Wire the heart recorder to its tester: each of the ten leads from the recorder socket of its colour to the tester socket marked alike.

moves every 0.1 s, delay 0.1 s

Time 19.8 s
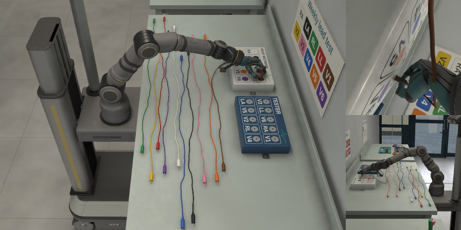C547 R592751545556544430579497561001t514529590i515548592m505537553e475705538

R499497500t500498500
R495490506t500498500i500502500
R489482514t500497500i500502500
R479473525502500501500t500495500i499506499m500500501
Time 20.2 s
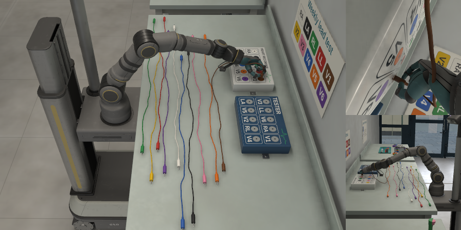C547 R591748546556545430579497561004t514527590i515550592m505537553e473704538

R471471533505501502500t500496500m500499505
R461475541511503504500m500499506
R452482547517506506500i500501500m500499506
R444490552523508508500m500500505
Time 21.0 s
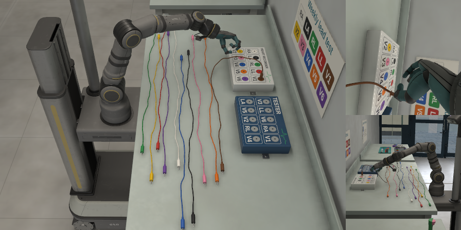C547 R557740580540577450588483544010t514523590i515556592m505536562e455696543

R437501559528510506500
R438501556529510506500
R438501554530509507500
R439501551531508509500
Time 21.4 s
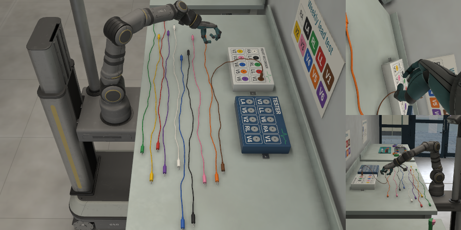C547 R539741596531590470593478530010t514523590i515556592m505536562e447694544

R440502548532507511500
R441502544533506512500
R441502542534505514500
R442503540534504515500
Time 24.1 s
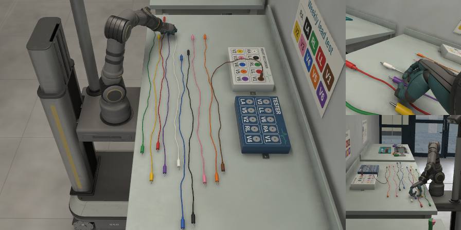C547 R493766645500587549600500500004t514527589i515551591m505536562e449695548

R500507501t500503501i500496501
Ri500496501
Rt500501499i500498499
Rt500505498i501494497m500501498
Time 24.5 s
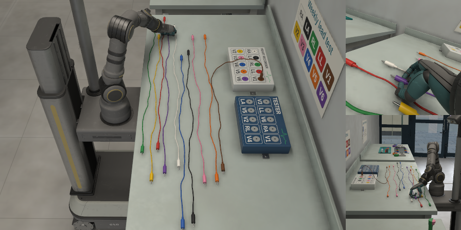C547 R493767645500587550600499500002t515528590i515549592m505536562e451696549

Rt501509496i502491495m500500497
hold
Rm500500497
hold
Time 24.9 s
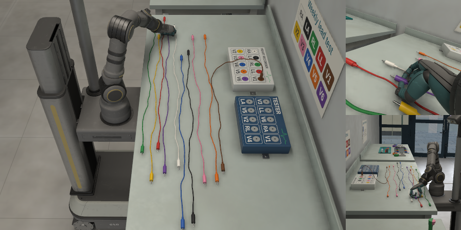C547 R492767645500587550600500500001t515529589i516548591m505536558e451696549

Ri501492496m500500497
R502495499
R502484499
R504473496499499500500m500500498
R507464491497499499500t501506498i501494498m500500498
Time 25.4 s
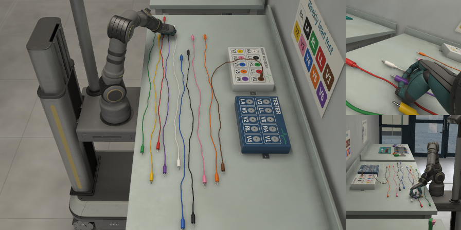C547 R493765645500587549600500500001t515529590i516548591m505536556e449695548

R515464480492497497500t500504499i500496499
R526469466485495495500m500501499
R536475454479493493500i501496498
R543481446476492492500i501495497m500501499
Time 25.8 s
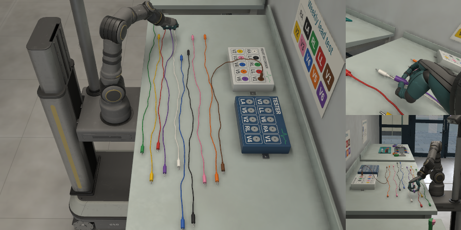C547 R500753636502593538600495505002t514528590i515549592m505537554e441694545

R545483442474491491500t501506498i501494497
R546485441473491491500t501507497i501493496
R546486440473491491500
R547487440473491491500t502508496i502492495
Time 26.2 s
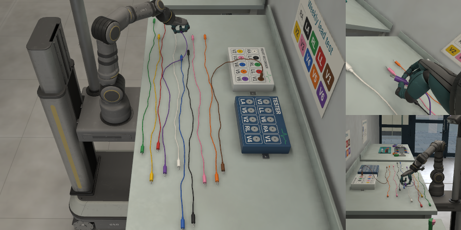C547 R512749619509599514598489515002t514529590i515548592m505537553e437693543

R546487440473491491500t502509496i502491495
R546487440473492491500
R546488440473492491500t501509496
R546488440473492491500
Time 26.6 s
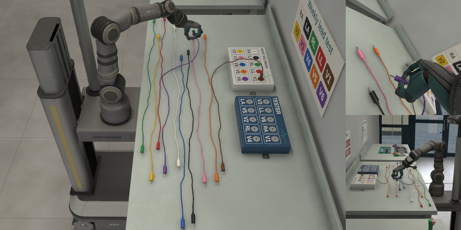C547 R530744597520596483594486530001t515529590i516548592m505537553e438693543

R546488441473491491500
R546488441473491491500
R546489440473491491500
R546489440474492491500
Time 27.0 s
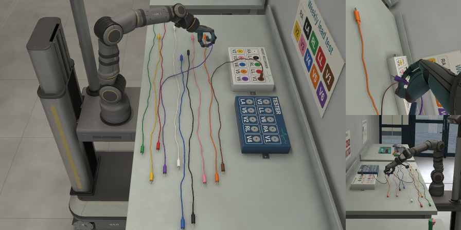C547 R543741580530587461590487542001t515529590i516548592m505537553e442693542

R545490440474492491500
R545492443475492491500
R542497448476492492500
R539502457480493493500
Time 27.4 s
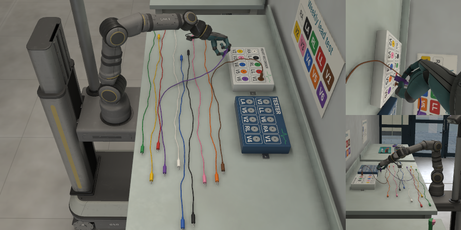C547 R558737561543569442585492553001t515529590i516548592m505537553e447694540

R535509466483494494500
R533514473486495495500e526506490
R529517478488496496500
R524517483491497497500t501506497i500494497
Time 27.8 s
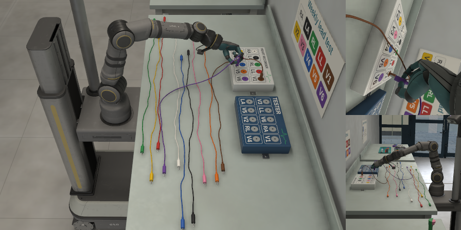C547 R571740549551553432580498560001t515529590i516548592m505537553e455696537

R518513488493498497500t500504498i500496498
R512509492
R508505495497499498500
hold
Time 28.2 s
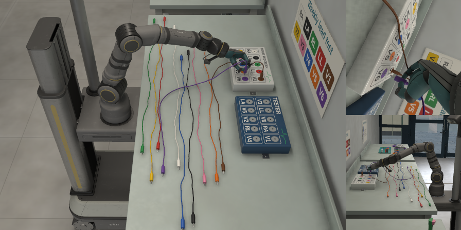C547 R576743545554547430579500561002t515528590i515548592m505537553e460697536

hold
hold
hold
hold
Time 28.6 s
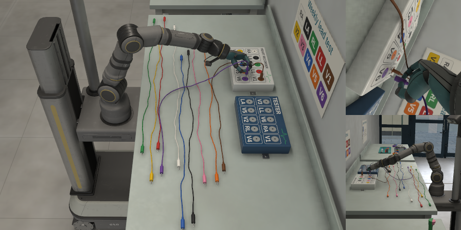C547 R577744545555546430579500561002t515528590i515548592m505537553e460697536

hold
hold
hold
hold
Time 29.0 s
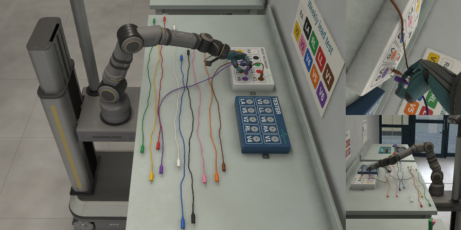C547 R577744545555546430579500561002t515528590i515548592m505537553e460697536

R500500500
hold
hold
R500503499504500500500
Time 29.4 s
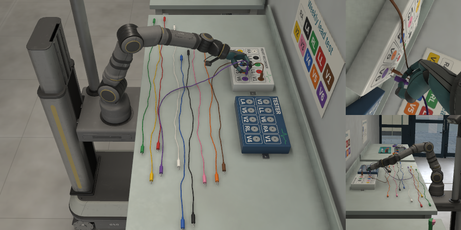C547 R577744545555546430579500561002t515528590i515548592m505537553e460697536

R499506498506500500500
R499507497506500500500
R499507498
R500507499
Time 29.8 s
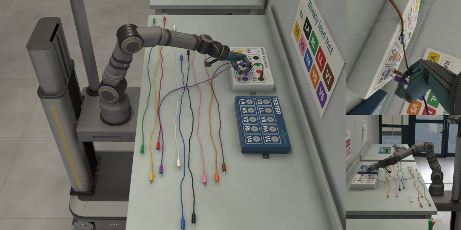C547 R576746545555550433579496561002t515528590i515548592m505537553e460697535

R500508499
R500507499
R500506499
hold
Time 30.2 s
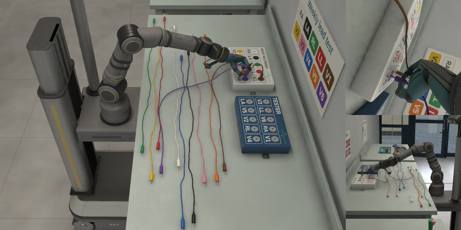C547 R576748545555550433579496561002t514528590i515548592m505537553e461698535

hold
Rt501505498i501495497
Rt501506498i501494497
Rt501507498i501493497
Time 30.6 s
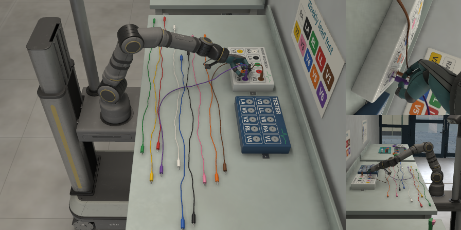C547 R576748545555550433579496561002t514529590i515548592m505537553e461698535

Rt501508497i501492496
Rt502509496
Rt502509496i502490495
hold
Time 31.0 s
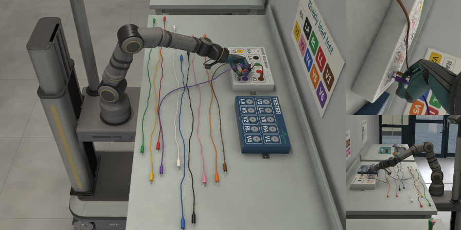C547 R576748545555550433579496561001t514529590i515548592m505537553e461698535

hold
R501504499t502515492i503486491
R501506499t504521486i505480485
R501508499t504522486
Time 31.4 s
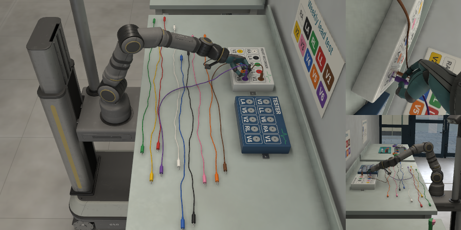C547 R576749545555550433579496561001t514529590i515548592m505537553e461698535

R501508499
R501509499
R501509499
R501508499
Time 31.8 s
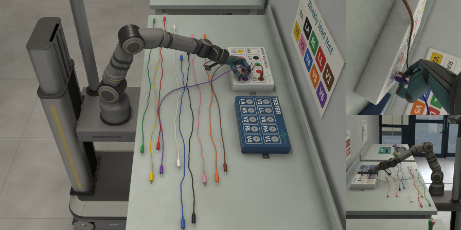C547 R576751545555550433579496561001t513530590i515548592m505537553e462698535

hold
R501505499
hold
hold
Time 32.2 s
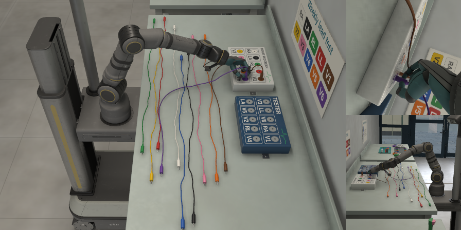C547 R576751545555550433579496561000t513530590i515548592m505537553e462698535

hold
hold
hold
hold
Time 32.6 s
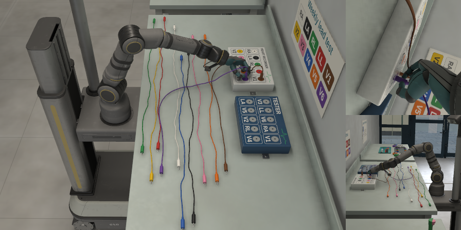C547 R576751545555550433579496561000t513530590i515548592m505537553e462698535

hold
hold
hold
hold
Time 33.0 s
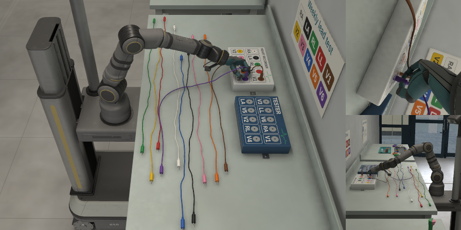C547 R576751545555550433579496561000t513530590i515548592m505537553e462698535

hold
hold
hold
hold
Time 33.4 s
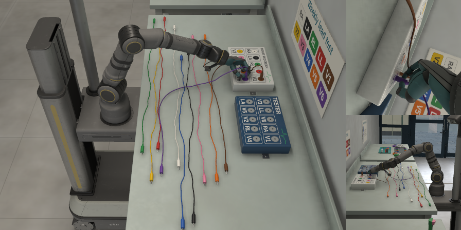C547 R576751545555550433579496561000t513530590i515548592m505537553e462698535

hold
hold
hold
hold
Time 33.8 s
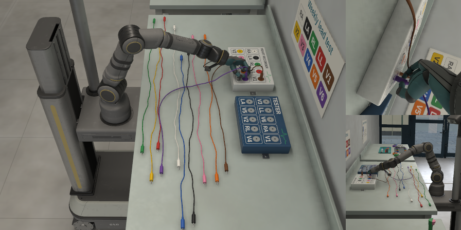C547 R576751545555550433579496561000t513530590i515548592m505537553e462698535

hold
hold
hold
hold
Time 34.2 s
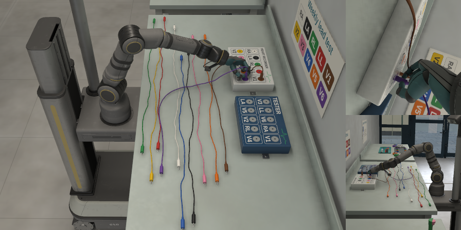C547 R576751545555550433579496561000t513530590i515548592m505537553e462698535

hold
hold
hold
hold
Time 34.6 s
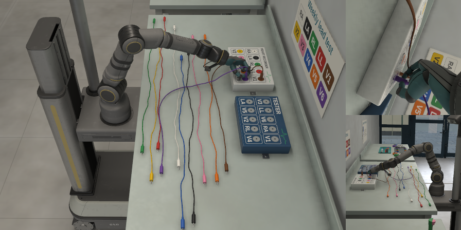C547 R576751545555550433579496561000t513530590i515548592m505537553e462698535

R501502500
R500500500500500500500t504516490i504484489m500500501
Rt502505497i501496496m500500505
R499498501t501495501i499506500
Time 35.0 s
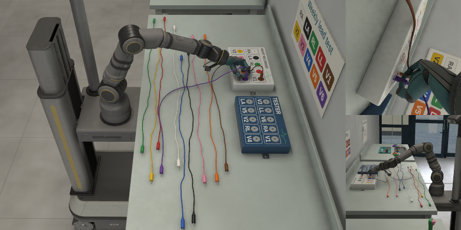C547 R576751545555550433579496561001t514529590i515548592m505537554e461698535

R494491507t501494501i499508500m500499507
R488482516t501493501i499507500m500499504
R480473527502500501500t500496500m500500504
R473470536504501502500t500499500i500501500
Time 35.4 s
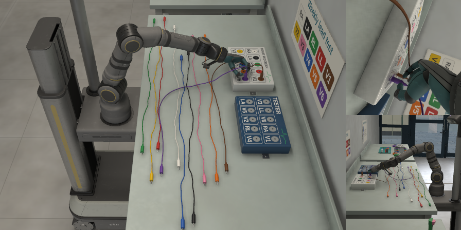C547 R573747549555550433579496561011t515523591i514556591m505536561e458697537

R466475547510503504500i500499500
R460482555516505506500
R456491562522507509500
R455496566525508511500
